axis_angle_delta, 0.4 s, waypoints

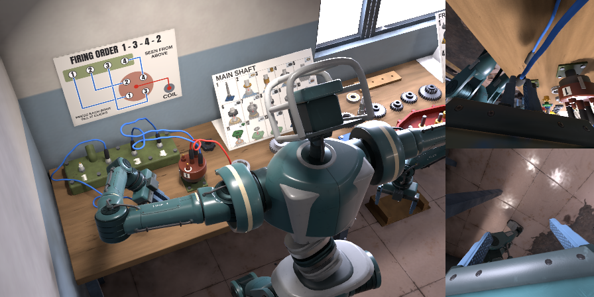R 137 -431 695, 0 0 -100, -70 -71 0, 110. L 345 356 859, -18 -56 -81, 90 -42 9, 16. Base. Camera -785 543 2211, 67 -24 -70, -37 -93 -3

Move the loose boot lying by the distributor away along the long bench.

right position: 0.0 0.0 0.0
left position: -5.5 9.6 4.3; rotation: 0.87 -0.01 -0.50 14.2; gripper: 0.0
